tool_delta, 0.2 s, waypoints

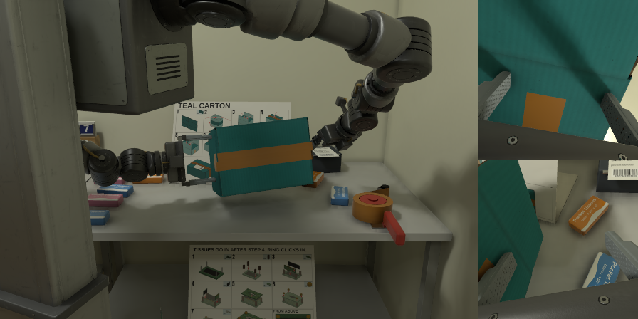R 248 347 1223, -33 64 69, 90 -1 44, 108. L -88 352 1145, 97 -1 24, -8 -96 27, 110. Base. Camera 517, 0 30 96, 100 1 0

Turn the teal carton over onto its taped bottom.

R482493502501501502502 L498485506502497551500
